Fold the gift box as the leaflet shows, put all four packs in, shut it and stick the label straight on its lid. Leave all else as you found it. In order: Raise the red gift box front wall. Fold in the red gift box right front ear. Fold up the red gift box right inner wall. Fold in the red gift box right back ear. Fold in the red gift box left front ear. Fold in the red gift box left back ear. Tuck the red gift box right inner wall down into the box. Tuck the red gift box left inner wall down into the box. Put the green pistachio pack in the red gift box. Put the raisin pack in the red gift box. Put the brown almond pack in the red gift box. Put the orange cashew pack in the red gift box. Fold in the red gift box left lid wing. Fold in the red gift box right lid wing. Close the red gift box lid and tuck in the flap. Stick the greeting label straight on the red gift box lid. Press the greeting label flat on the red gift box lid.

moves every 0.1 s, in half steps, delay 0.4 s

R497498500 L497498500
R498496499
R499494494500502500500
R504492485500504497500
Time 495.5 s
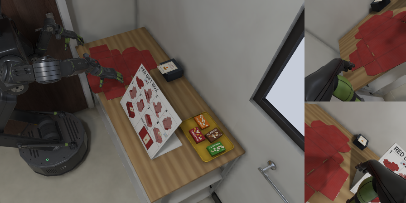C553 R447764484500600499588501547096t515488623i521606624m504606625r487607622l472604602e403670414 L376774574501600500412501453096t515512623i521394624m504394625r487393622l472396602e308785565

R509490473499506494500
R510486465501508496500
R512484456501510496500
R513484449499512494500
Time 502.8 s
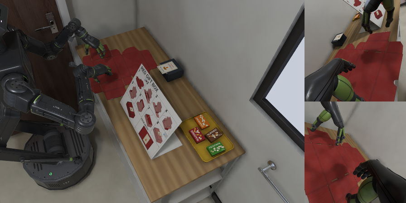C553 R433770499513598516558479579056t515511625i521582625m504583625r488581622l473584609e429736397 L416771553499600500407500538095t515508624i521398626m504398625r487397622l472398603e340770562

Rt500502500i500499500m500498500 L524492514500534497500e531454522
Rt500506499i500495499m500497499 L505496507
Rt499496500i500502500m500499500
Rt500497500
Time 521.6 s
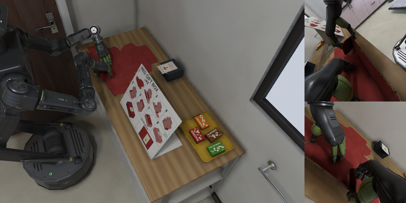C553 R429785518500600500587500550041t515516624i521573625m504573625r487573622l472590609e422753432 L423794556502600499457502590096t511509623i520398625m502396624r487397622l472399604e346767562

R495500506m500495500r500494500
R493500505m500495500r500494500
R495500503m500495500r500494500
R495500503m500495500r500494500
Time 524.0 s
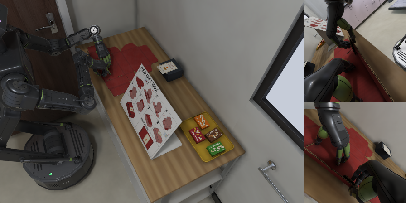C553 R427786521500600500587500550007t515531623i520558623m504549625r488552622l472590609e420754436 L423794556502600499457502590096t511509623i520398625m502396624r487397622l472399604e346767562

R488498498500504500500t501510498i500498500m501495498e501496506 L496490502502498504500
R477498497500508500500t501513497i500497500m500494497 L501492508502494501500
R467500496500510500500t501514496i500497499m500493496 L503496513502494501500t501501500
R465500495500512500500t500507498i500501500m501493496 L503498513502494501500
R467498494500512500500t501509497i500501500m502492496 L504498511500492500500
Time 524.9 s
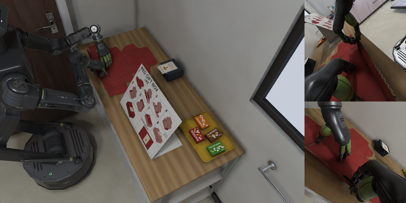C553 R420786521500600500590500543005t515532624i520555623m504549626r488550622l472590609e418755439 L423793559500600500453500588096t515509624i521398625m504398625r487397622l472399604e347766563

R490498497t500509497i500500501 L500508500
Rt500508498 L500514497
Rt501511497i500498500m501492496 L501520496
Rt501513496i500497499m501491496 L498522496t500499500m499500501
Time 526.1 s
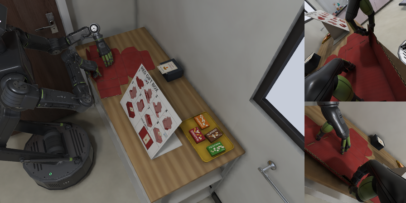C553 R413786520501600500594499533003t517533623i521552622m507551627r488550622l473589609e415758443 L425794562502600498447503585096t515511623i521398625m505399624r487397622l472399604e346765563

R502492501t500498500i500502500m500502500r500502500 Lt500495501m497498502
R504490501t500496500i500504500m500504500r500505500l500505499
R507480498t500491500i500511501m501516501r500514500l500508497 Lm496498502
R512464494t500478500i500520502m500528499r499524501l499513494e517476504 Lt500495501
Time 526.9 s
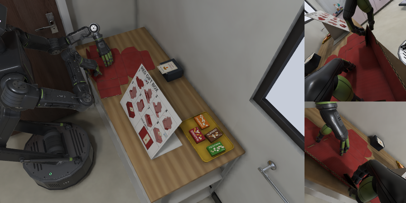C553 R414781520500600500594500534030t516521624i521565624m505566627r487564622l472597606e417755443 L425794562502600498448503585096t515509623i522398625m504398626r487397622l472399604e346766564

R560470461503448497500t500508500r500505499l500494503e535470400
R561490447505444497500i500498500l500492503e515492379 Lm496499501
R560506435507444498500 Lt501495501
R559512430507444498500l500492501 Lm496499500
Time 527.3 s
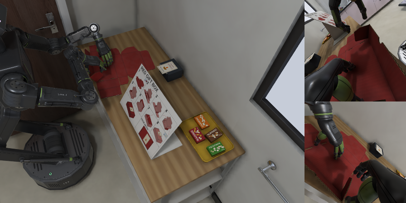C553 R423771515502600501584497554055t515510624i521581625m504579625r488577622l472598606e427743432 L425794562502600498448503585096t515509623i522398625m504398626r487397622l472399604e346766564

R561512431505444497500l500491501
R561512431507446495500
R548508446508456496500 Lm497498501
R526504474504478498500 L500522497
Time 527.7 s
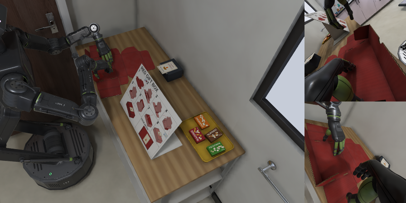C553 R435771502504600507554493584050t515514624i521579625m504579625r488580621l472589609e429740405 L425794562502600498448503585096t515509623i522398625m504398626r487397622l472399604e346765564

R507500495 Lt501495501
Lm496497501
hold
hold
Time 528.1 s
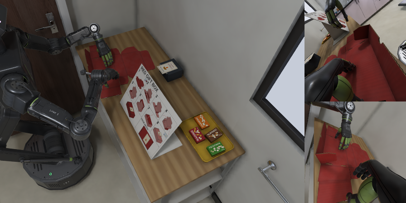C553 R445773491504599512527487596050t515514624i521579625m504579625r488580621l472582609e426736389 L425794562502600498448503585096t515509623i522398625m504399625r487397622l472399604e346765564

hold
R502502504 Lm496496502
hold
hold
hold
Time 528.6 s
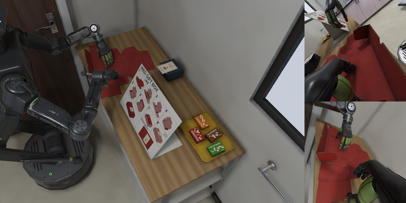C553 R445773491504599512526488596050t515514624i521579625m504579625r488580621l472582610e426736389 L425794562502600498448503585096t515509623i522398625m504398625r487397622l472399604e346765564

Ri500501500
Rt500495501i499507501m500490496r500495499l500499500
Rt500486501i497517501m500475482r500478490l502486498 Lm496495500
Rt500479500i495519500m501467463r502465471l505467486
Rt500480498i495516498m502476460r503467456l506461465
Rt500487498i497510497m502490470r503483458l504474455
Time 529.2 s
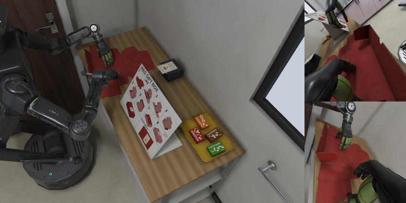C553 R445773491504599512526488596050t515514624i521580625m504579625r488580621l472582610e426736389 L425794562502600498448503585095t515508623i522398625m504398626r487397622l472399604e346765564

Rm501499487r501495478l501492468 Lm498498501
Rm500499494l501500485
Rm500500497r500500496l501500495
R504508498502498501500t500510502i500489501r500501496 Lm499498501
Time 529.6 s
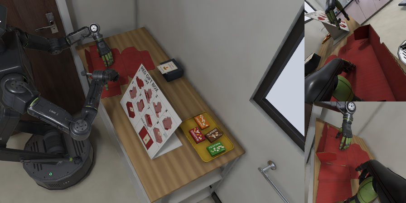C553 R445773491504599512526488596066t515492624i516602625m506544584r490541584l478542585e426736389 L425794562502600498448502585096t515509623i522398625m503396625r487397622l472399604e347765564

R508522493503496500500t500516501i500488501 Lm499499501
R512532489503494500500t500514500i500488499
R513536487504494498500t500510495i500491490
R512548489504496498500t500509489i500489483 Lm499500501
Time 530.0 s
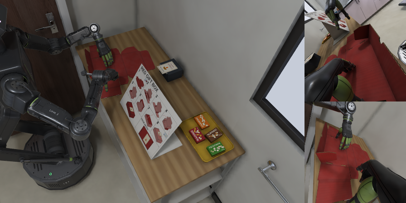C553 R445773491504599512526488596070t515488623i515603625m506544574r490540568l479539560e426736389 L425794562502600498448502585096t516508623i522398625m503396625r487397622l472399604e347765564

R508568491t501511484i501490485
R504576495502498501500t501509487i500497493 Lt499496501
R500558500i501498497
R500542503t499502500i500498499 Lm499501502
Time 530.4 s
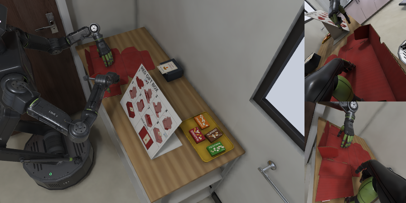C553 R447780489504599515522485596043t515506622i515584620m506544574r490540566l479539560e423739386 L425794562502600498447502585096t516509623i522398625m504396625r487397622l472399604e346765564

R499536504t500501499i500498499
R499528504
R500514503
R500506500
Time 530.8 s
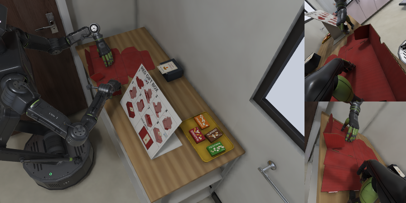C553 R448794488503599516521484596029t516517607i516577608m506544574r490540566l479539560e421745386 L425794562502600498447502585096t516509623i522398625m504396625r487397622l472399604e346765563

Lt499495501
Lm500501502
R500504503
R498506509t501499500 Lm500502501
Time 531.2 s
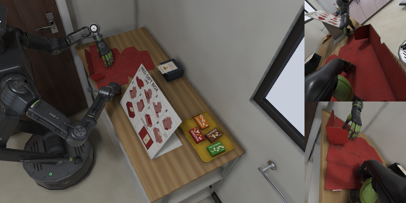C553 R448799488504599516521484596027t516518606i516576608m506544574r490540566l479539560e420746387 L425794562502600498447503585096t515509623i522398625m503397625r487397622l472399604e346765563

R496506512
R496506512
R496506515 Lt499495501
R493508518
R493506518
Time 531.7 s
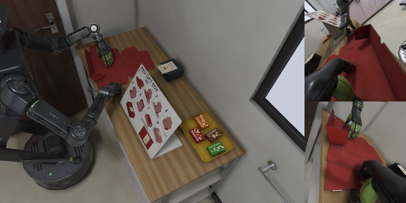C553 R448799489504599515521484596027t515518606i516576608m506544574r490540566l479539560e421746388 L425794562502600498447503585096t515509623i522398625m504397625r487397622l472399604e346766563

R493502515t503502499
R494496513t504503499
R494490513t504504499 Lm500501502
R494484513t505505498
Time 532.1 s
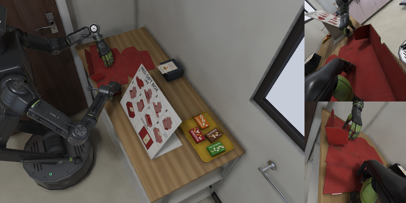C553 R447799490504599514521485597030t514515607i516576608m506544574r490540566l479539560e421747390 L425794562502600498447503585096t515509623i522398625m503398625r487397622l472399604e346766563

R494474513e507490503
R493468518t504506497e511486506
R492464522t504506497 Lm501500502
R489464527 Lt502494501m501499502
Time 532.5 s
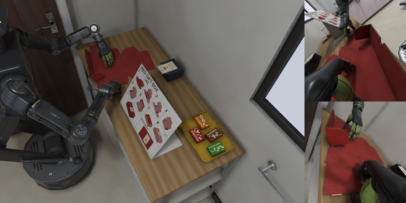C553 R447798491503599514521485597031t514514608i516576608m506544574r490540566l479539560e421746390 L425794562502600498447503585096t514509623i522398625m504398625r487397622l472399604e346766564

R489464530t503505497
R487468536 Lt502496501m502496502
R487472538 Lm502495501
R491480524 Lm502494501
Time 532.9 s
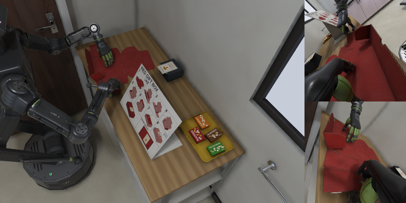C553 R447792492504599515521485597028t516517607i516576608m506544574r490540566l479539560e423744390 L425794562503600498447503585094t513509623i522398625m503401625r487397622l472399604e346766564

R502486491t501500500
R512498466t499497501 Lt502499500m502494500
R514522454t498496502 Lm501494500
R511548460
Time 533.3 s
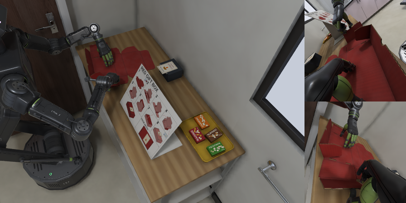C553 R445785498503599515521484597024t518521605i516576608m506544574r490540566l479539560e425743394 L425793562503600498447503584092t514506624i522398625m503401626r487397622l472399604e346766564

R509562473t498498501 Lm501493500
R503554493 Lt502499501
R496534512 Lm501492500
R494516521
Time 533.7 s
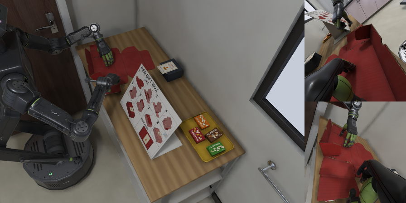C553 R447788491503599516521484596026t517519606i516576608m506544574r490540566l479539560e422743387 L425793563502600499447502584092t515505624i522398625m504400625r487397622l472399604e347765564

Lm501492500
R497500503
Lm501492500
Lm501491500
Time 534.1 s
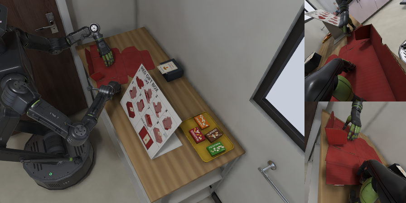C553 R447798490503599516521484596028t516517607i516576608m506544574r490540566l479539560e421746389 L425793562502600499447502585092t515505624i522398625m504399625r487397622l472399604e347765564

hold
hold
Lt502499500
R500496500
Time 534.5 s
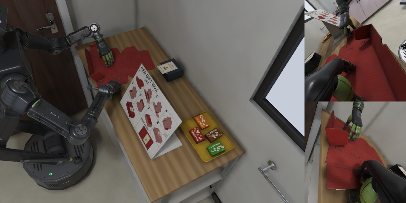C553 R447798491503599515521484596028t516517607i516576608m506544574r490540566l479539560e421747389 L425793562502600499447502585092t515505624i522398625m504398625r487397622l472399604e347765564

Lm500492500
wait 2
R493498515
R490496528
R493482525
R496464515
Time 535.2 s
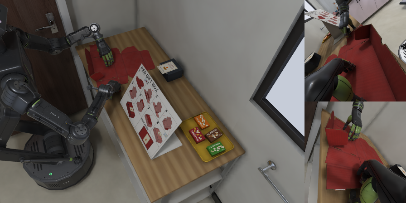C553 R447798491503599515521484596028t516517607i516576608m506544574r490540566l479539560e421746389 L425793562502600499447502585093t515505624i522398625m504397625r487397622l472399604e347765564

R494452513
R492446519 Lm500496500
R490442528 Lt502499500m500498501
R487438536498500499500 Lm500499501
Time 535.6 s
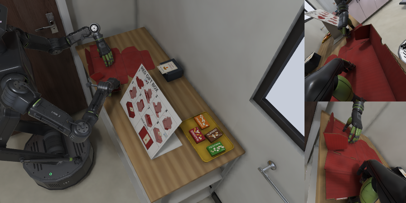C553 R446794496503599516521484596028t516517607i516576608m506544574r490540566l479539560e422747393 L425794562502600499447502585094t515505624i522398625m504394625r487397622l472399604e347765564

R485440544e521478540 Lm500500501
R481444552 Lm500501501
R481452559t500501499 Lm500502501
R480460563 Lm500503501
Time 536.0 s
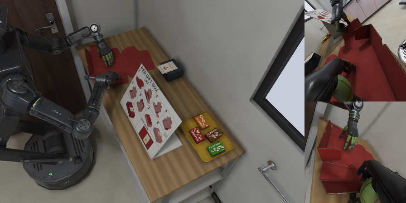C553 R444782502504599515521484596028t516517607i516576608m506544574r490540566l479539560e426743397 L426794562502600499447502585096t515506624i522398625m504393625r487397622l472399604e347765564

R484468561t501501499 Lm500504501
R493474551 Lm500505501
R517472517 Lm500506502
R545472482 Li499500500
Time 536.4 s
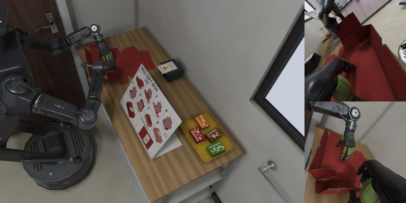C553 R440772514504599515521484596027t516517606i516576608m506544574r490540566l479539560e430740410 L426794562502600499447502585096t515506624i522398625m504393625r487397622l472399604e347765563

R567482472t500499500 Lm499507502
R578500476 Lm500508502
R588516486 Lm500509502
R590530493 Lm500509502
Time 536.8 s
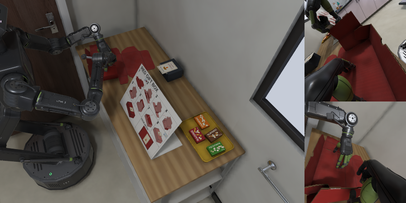C553 R444766519504599515521484596027t516518606i516576608m506544574r490540566l479539560e431737415 L426794562502600499447502585096t515506624i521398625m504393625r487397622l472399604e347765563

R562550496 Lm500510502
R532570495 Lm500511502
R510582498e487530500
R501580498 Lm500512502
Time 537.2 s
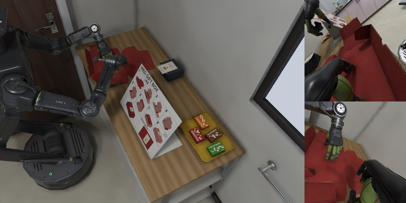C553 R462769515503599515521485597027t516517606i516576608m506544574r490540566l479539560e432736415 L426794562502600499447502585096t515507624i521398625m504394625r487397622l472399604e347765563

R498550499 Lm500513502
R498518499
Lm500514502
hold
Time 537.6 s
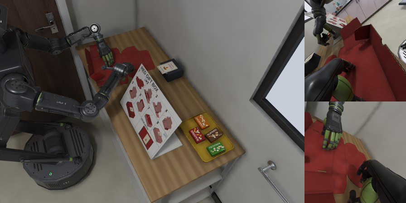C553 R467786514503599515521485596027t516517606i516576608m506544574r490540566l479539560e429742416 L426794562502600499447502585096t515507624i521398625m504394625r487397622l472399604e347765563

R497500500 Lm500515502
R497516503
R498532506 Lm500516502
R497540507
R497536507 Lt501497500m501517502
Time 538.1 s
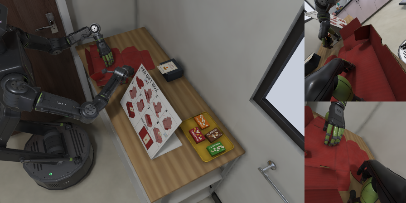C553 R467788513503599515521484596027t516517606i516576608m506544574r490540566l479539560e429743416 L426794562502600499447502585096t515507624i521398625m504395625r487397622l472399604e347765563

R496528505500502500500
R497516503 Lm501517502
R499512502 Lt501496501
R499510502 Lt501497501m500517502
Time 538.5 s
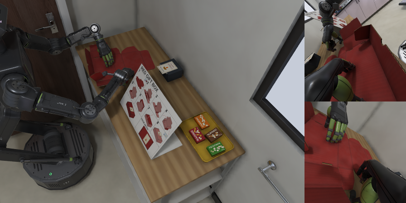C553 R466796515503599515521485596027t516517606i516576608m506544574r490540566l479539560e427747418 L426794562502600499448502585096t515508623i521398625m504395625r487397622l472399604e347765563

R497506507
R496504512
R494504513
R494504513 Lt501495501m501515502
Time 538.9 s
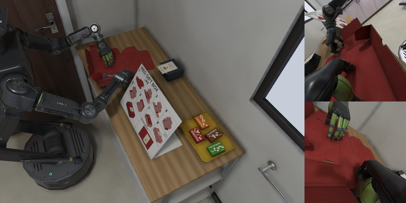C553 R466799515503599515522484596027t516517606i516576608m506544574r490540566l479539560e426748419 L426794561502600498447503585096t515509623i521398625m504397625r487397622l472399604e347765563

R492504517
R492502517
R493496515 Lm501511501
R494488511t502501500 Lt500497500m501509501
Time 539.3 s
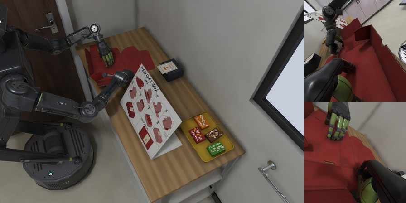C553 R466799516503599515522485596028t515517607i516576608m506544574r490540566l479539560e426748421 L426794561503600498447503585095t515509623i521398625m503400625r487397622l472399604e347765563

R494478508 Lm501508501
R494470508t503502499 Lm501506502
R493464512 Lt500496501m501505502
R492460519t503502499 Lm501504502
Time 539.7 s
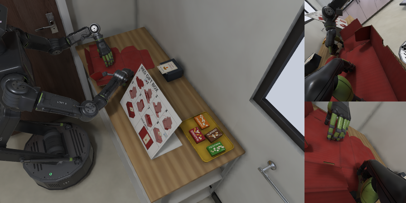C553 R465799518503599514522485596029t514516607i516576608m506544574r490540566l479539560e426748422 L426794561503600498447503585092t516508623i521398625m504403625r487397622l472399604e347765563

R487458528t503502499 Lm501503502
R484458536t503502499 Lm501502502
R483466543 Lm501501502
R482474547500500500500e504480534 Lt500497500m501500502
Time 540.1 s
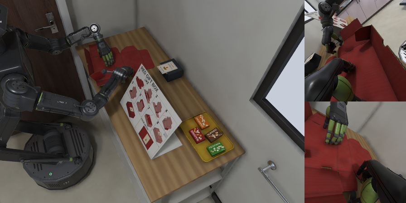C553 R465792519503599515522485596028t515517607i516576608m506544574r490540566l479539560e427745422 L426793562502600498447503585092t516507623i521398625m504403626r487397622l472399604e347765563

R481482549 Lt500498500m501500501
R483492550t502499500 Lt500498500m500499501
R483504550 Lm500499501
R483518550t501498501 Lm500498501
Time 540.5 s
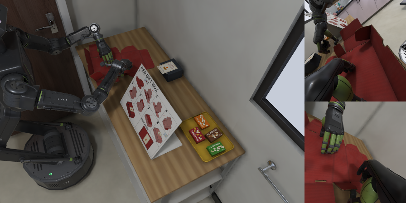C553 R463784527503599515522484596026t516519606i516576608m506544574r490540566l479539560e429741428 L426793562503600498447503585091t516506624i521398625m504402626r487397622l472399604e347765563

R485530544 Lt500499500m500498501
R487538538501500498500t500497501 Lm500497501
R489540532 Lm500497501
R490542528 Lm500496501
